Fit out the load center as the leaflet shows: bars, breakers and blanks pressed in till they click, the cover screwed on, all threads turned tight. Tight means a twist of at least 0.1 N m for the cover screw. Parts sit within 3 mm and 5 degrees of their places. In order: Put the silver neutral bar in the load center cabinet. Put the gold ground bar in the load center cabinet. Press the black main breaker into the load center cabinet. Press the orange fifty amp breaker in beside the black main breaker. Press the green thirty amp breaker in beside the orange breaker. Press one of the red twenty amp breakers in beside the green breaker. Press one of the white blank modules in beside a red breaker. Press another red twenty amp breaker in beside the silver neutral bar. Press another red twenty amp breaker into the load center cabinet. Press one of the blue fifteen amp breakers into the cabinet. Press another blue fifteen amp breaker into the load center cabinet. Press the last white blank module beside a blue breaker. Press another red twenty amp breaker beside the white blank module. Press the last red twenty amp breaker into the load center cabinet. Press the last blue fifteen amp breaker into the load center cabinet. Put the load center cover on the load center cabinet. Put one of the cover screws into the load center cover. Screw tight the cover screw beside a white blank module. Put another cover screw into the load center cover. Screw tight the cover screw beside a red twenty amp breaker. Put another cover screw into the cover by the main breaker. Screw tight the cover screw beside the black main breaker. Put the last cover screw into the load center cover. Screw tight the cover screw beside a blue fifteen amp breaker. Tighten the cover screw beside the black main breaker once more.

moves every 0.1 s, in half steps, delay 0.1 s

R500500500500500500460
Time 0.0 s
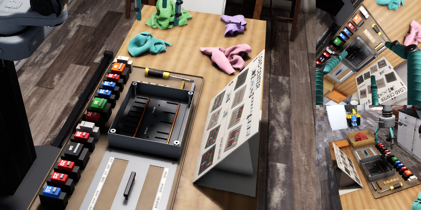C541 R508665553500600500521500598128e450595559

R504508501500498500460
R508518501500496500460
R517538504500492500460
R529560504500486500463
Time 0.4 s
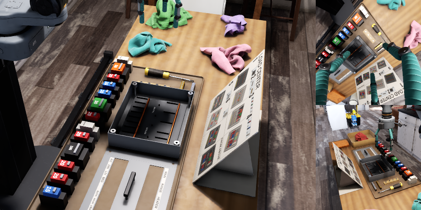C541 R509668553500600500519500598110e451595559

R539576504500482500500
R543586504500482498500
R543590506500480498500
R543590506500480498500
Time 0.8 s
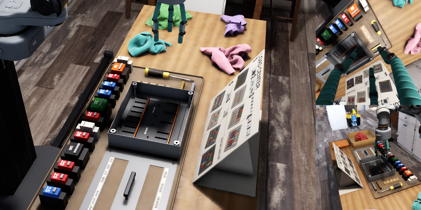C541 R519687554499600500504500600078e462603559

R545592505500480498500
R547592503500480498500
R547594503502478498500
R547592503501478496500
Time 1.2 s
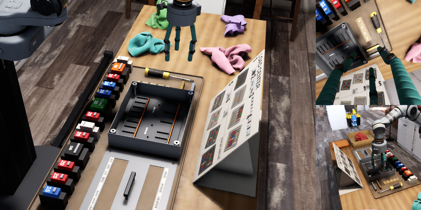C541 R528708555498600500488500599078e473615559

R545588505499480496500
R543584506500482498500
R539574504500484498500
R531560502499486496500
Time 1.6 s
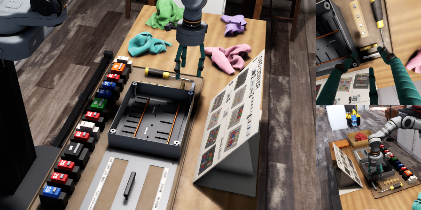C541 R537726557499600500475500597078e482632559

R522542501499490496500
R514524500500494498500
R510514501
hold
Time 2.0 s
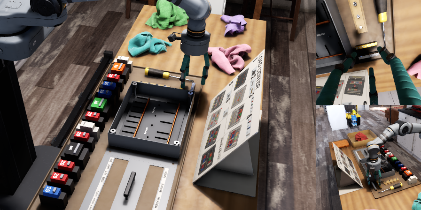C541 R540732557499600500470500595078e485638559

hold
hold
hold
hold
hold
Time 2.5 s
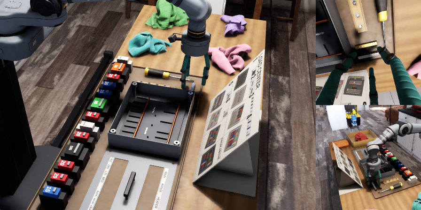C541 R540733557500600500470500595078e485639559

R500512498500500500460
R501524496500500500460
R503534495502500500460
R502540498
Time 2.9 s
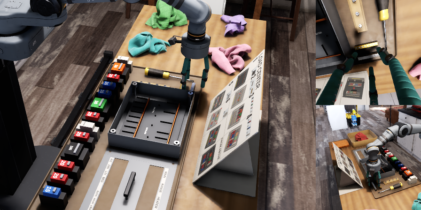C541 R541737556500600500470500595064e486643558

R500532500
R500518502
R500508500
hold
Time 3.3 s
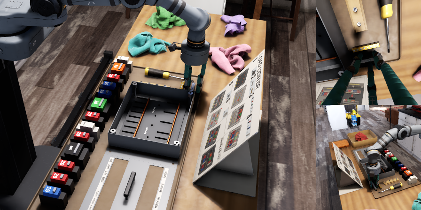C541 R541742556500600501470499595037e486646558

hold
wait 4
R500500500500500500463
hold
hold
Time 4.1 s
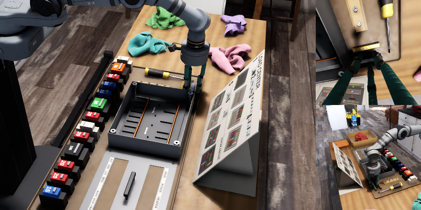C541 R540742556500600501470499595035e486646558

hold
hold
hold
hold
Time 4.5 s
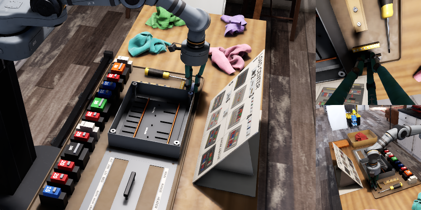C541 R541742556500600501470499595020e486646558

hold
R500492500
R500480500
R500460500
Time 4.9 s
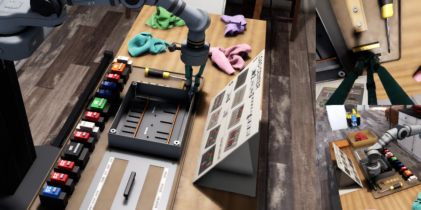C541 R541741556500600501470499595019e486644558

R500436500
R498424500
R494426499
R484444488
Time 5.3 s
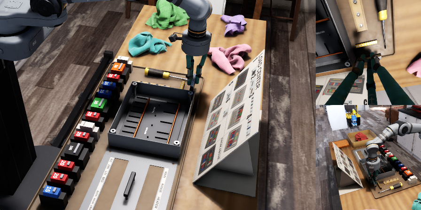C541 R541727556500600501470500595019e483635558

R472468474
R453486456
R437494441
R427498432
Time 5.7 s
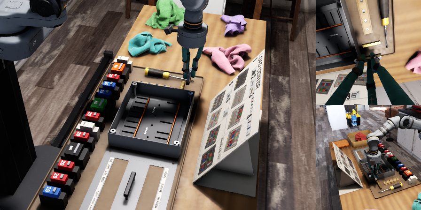C541 R535721551500600500470500595019e480626555

R423502429
R425506432
R430514440
R442526448
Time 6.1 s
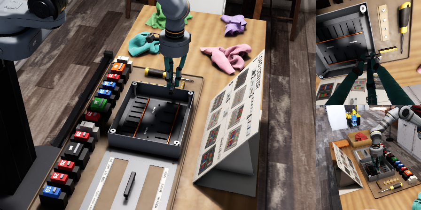C541 R519722536501600501470500595019e471614545

R453540458
R467546471
R481548483
R491540491
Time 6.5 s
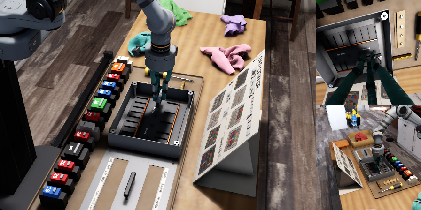C541 R509729526500600501470499595019e469614538

R495528497
R500514498
R500504500
hold
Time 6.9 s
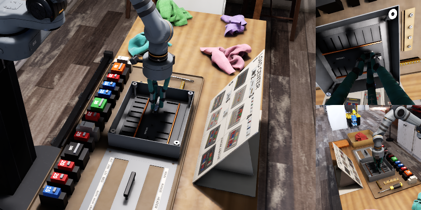C541 R507736525500600501470499595019e471617536

hold
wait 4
R500502502
R500504502500498500500
R500506502
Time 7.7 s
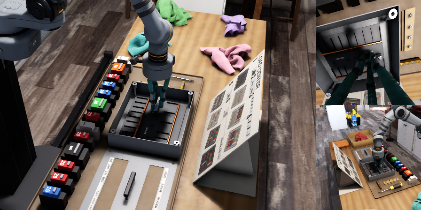C541 R507736525500600501470499595019e471618537

R500506500
R500504500
R500504500
R500506500
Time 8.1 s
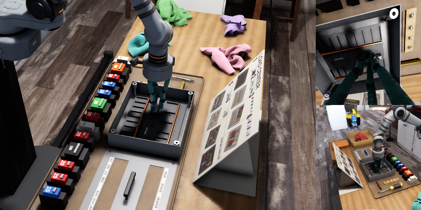C541 R507737525500600501469499595019e471618536

hold
R500502500
R500500500
hold
hold
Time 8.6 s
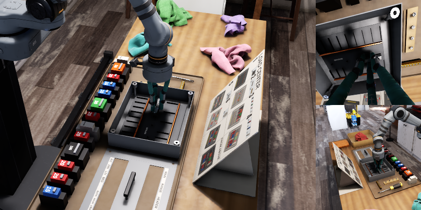C541 R507738525500600501469499595019e472619536

R500508500
R500514500
R500516500
R500520500
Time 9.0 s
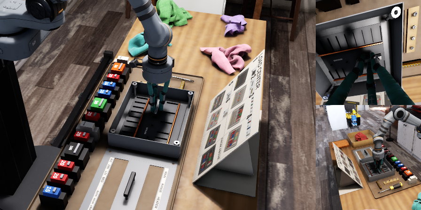C541 R507739525500600501469500595019e472620536

R502522500
R502524500
hold
hold
R502512500
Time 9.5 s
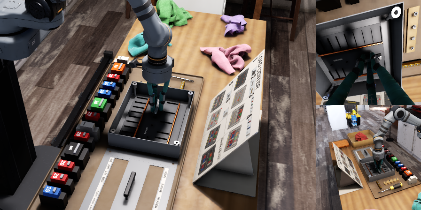C541 R507739525501600500469500595019e472620536

R500502500500500502520
R500500500
hold
R500498500
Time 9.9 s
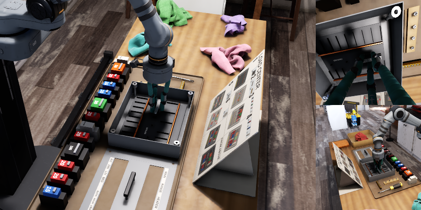C541 R507739525500600501469499595030e472620536

hold
hold
hold
hold
R500488502
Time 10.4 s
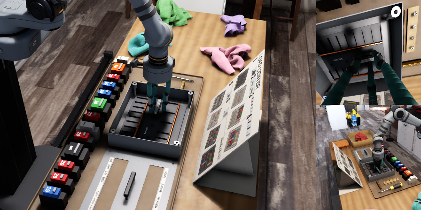C541 R507739525500600501469499595039e472620536

R503472506
R511452517
R521440533500500500539
R537446555
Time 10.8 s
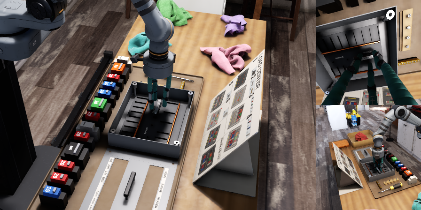C541 R508733527500600501469499595039e470616538

R549462574
R557480583
R557492584
R552500577
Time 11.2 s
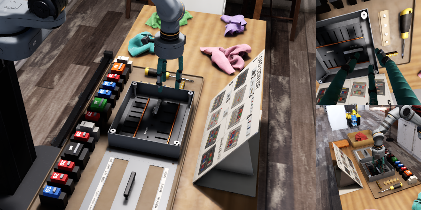C541 R518724541500600501469499595063e472615549

R547502570500500498500
R539508555
R528516538
R515530520
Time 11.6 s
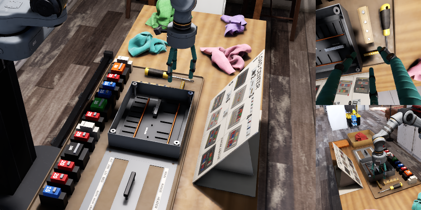C541 R528725556500600500469500595078e477621559

R505538507
R502532500
R500520500
R500510498
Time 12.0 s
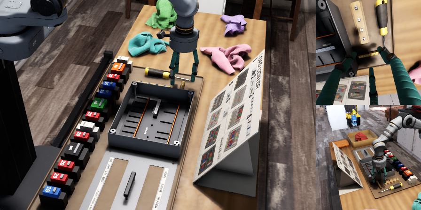C541 R530731559500600500469500595078e480626560

R500502500
hold
hold
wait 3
R502512498498500500460
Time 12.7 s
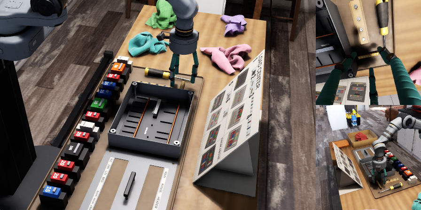C541 R530732559500600500469500595078e480627560

R503526495498500500460
R503538495500500500460
R502540498
R500532498
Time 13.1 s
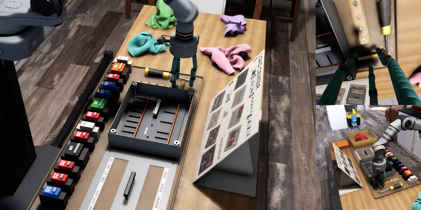C541 R530737559500600500469500595062e482630560

R500520500
R500510500
hold
hold
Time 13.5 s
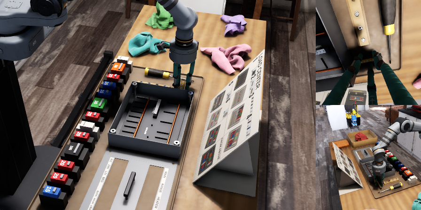C541 R530742558500600500469500595036e483633560

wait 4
R500500500500500500463
hold
hold
hold
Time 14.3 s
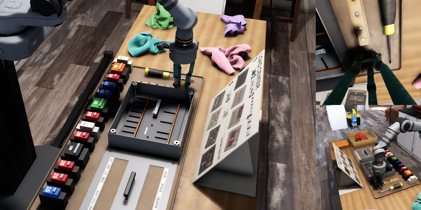C541 R530742558500600500469500595024e483633560

hold
hold
hold
hold
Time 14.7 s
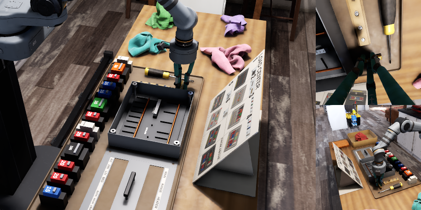C541 R530742558500600500469500595019e483633560

R500494500
R500482500
R500458500
R500434500
